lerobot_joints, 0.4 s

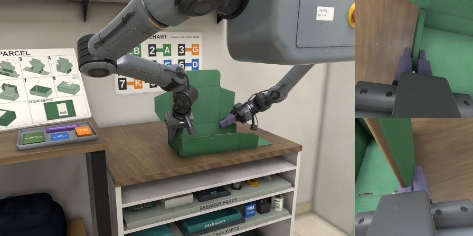R joints 67 49 -123 75 18 43 59, 515 -195 67, 19 90 -38, 98 -18 7, 6. L joints 64 26 -98 101 -51 -55 135, 491 52 58, 54 -7 -84, -19 -98 -4, 13. Torso joints 541. Base. Camera -471 575 414, 84 -47 -25, -49 -87 -1
{"right_j1.pos": 67.3, "right_j2.pos": 48.9, "right_j3.pos": -122.8, "right_j4.pos": 74.8, "right_j5.pos": 17.6, "right_j6.pos": 42.5, "right_j7.pos": 58.6, "right_grip.pos": 6, "left_j1.pos": 63.8, "left_j2.pos": 26.4, "left_j3.pos": -98.1, "left_j4.pos": 100.8, "left_j5.pos": -50.5, "left_j6.pos": -54.8, "left_j7.pos": 134.6, "left_grip.pos": 13, "t1.pos": 540.5, "forward.pos": 0.0, "left.pos": 0.0, "turn_left.pos": 0.0}

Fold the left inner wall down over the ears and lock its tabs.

{"right_j1.pos": 67.4, "right_j2.pos": 48.6, "right_j3.pos": -122.9, "right_j4.pos": 74.9, "right_j5.pos": 17.4, "right_j6.pos": 42.3, "right_j7.pos": 58.5, "right_grip.pos": 0, "left_j1.pos": 62.9, "left_j2.pos": 22.8, "left_j3.pos": -96.2, "left_j4.pos": 98.5, "left_j5.pos": -59.4, "left_j6.pos": -59.0, "left_j7.pos": 138.5, "left_grip.pos": 8, "t1.pos": 540.8, "forward.pos": -0.1, "left.pos": 0.1, "turn_left.pos": 0.0}
